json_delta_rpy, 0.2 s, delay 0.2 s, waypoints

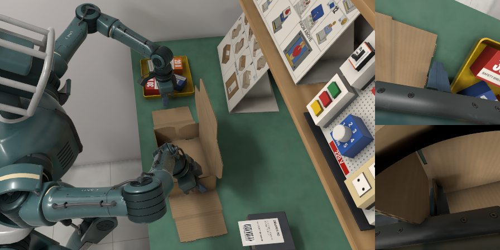R 512 -71 842, 53 1 -85, 0 100 1, 2. L 441 331 850, 1 -1 -100, -10 100 -1, 0. Base. Camera 344 -842 1946, 11 69 -72, 99 -15 0

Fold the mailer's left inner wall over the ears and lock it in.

{"right": {"position": {"x": 0.6, "y": -4.3, "z": -13.5}, "rotation": {"roll": 0.0, "pitch": -2.0, "yaw": -0.8}, "grip": 0.00}, "left": {"position": {"x": 1.8, "y": -7.8, "z": -20.7}, "rotation": {"roll": 0.1, "pitch": 0.0, "yaw": 0.0}}, "base": {"forward": -0.4, "left": -0.2, "turn_left": 0.0}}
